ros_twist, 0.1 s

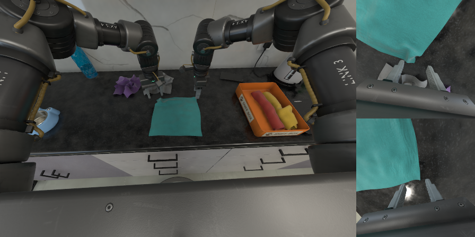R 596 -131 60, 1 0 -100, 100 -1 1, 50. L 595 94 60, 1 0 -100, -26 97 0, 58. Base. Head -3 56. Camera 121 -4 521, 56 -3 -83, -5 -100 0

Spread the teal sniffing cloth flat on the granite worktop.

right_twist: {linear: {x: -0.030, y: 0.002, z: 0.008}, angular: {x: 0.00, y: 0.00, z: 0.00}}
right_gripper: {position: 0.054}
left_twist: {linear: {x: -0.022, y: -0.002, z: 0.008}, angular: {x: -0.01, y: -0.03, z: 0.64}}
left_gripper: {position: 0.058}
cmd_vel: {linear: {x: 0.000, y: 0.000}, angular: {z: 0.00}}
head: {pan: 0.00, tilt: 0.00}
